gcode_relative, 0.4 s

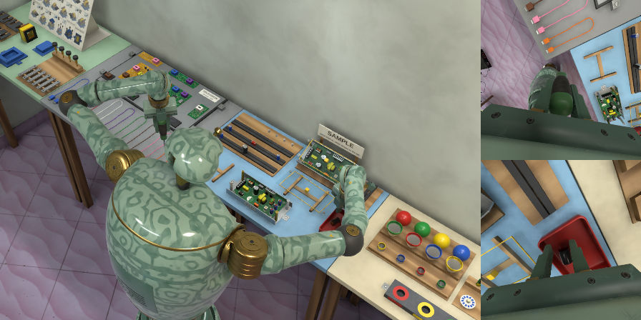R 597 -275 42, 0 0 -100, -34 -94 0, 30. L 338 357 257, 0 -1 -100, 79 -61 0, 29. Base. Camera -539 -695 1602, 52 41 -75, 64 -77 2

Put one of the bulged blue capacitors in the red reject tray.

T1 G91 G1 X-1.9 Y3.4 Z21.3 A0.0 B0.0 C0.0 S16.5
T2 G91 G1 X0.0 Y0.0 Z0.0 A0.0 B0.0 C0.0 S19.1
